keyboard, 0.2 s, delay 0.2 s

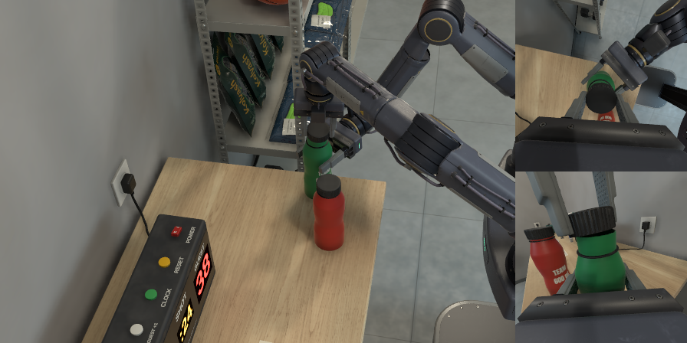R 38 1179 1205, -74 11 -66, -66 0 75, 68. L 56 1091 1212, -3 99 14, 99 4 -11, 52. Camera 1305, -6 71 71, 100 8 0

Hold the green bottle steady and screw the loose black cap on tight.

R> x10 L> a1 f2 w1 k1 q7 l1 x10
